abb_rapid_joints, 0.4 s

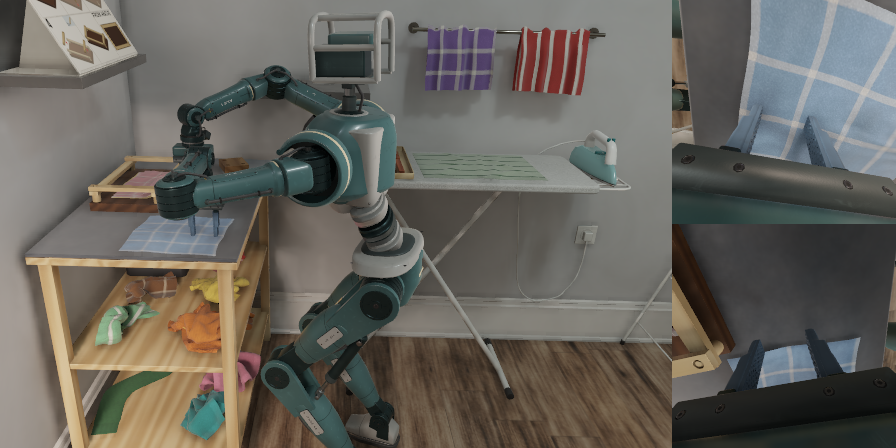R joints 114 5 -117 75 -60 74 133, 498 6 86, 0 0 -100, -96 -29 0, 51. L joints 84 47 -88 120 85 -90 0, 382 163 15, 0 0 -100, 95 31 0, 52. Torso joints 294. Base. Camera -397 1448 660, 27 -88 -39, -95 -31 3
T_ROB_R: MoveAbsJ [113.5,5.2,-116.7,75.3,-60.2,74.4,133.2], vmax, fine, tool0;
T_ROB_R: g_MoveTo 50.9;
T_ROB_L: MoveAbsJ [83.9,47.5,-88.1,120.2,85.0,-89.8,0.4], vmax, fine, tool0;
T_ROB_L: g_MoveTo 51.6;
Set_torso [293.7];
Set_base [0.0,0.0,0.0];

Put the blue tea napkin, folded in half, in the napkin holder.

T_ROB_R: MoveAbsJ [112.8,3.7,-116.8,74.2,-60.1,74.5,133.7], vmax, fine, tool0;
T_ROB_L: MoveAbsJ [85.6,48.3,-86.5,120.1,87.3,-91.5,-0.5], vmax, fine, tool0;
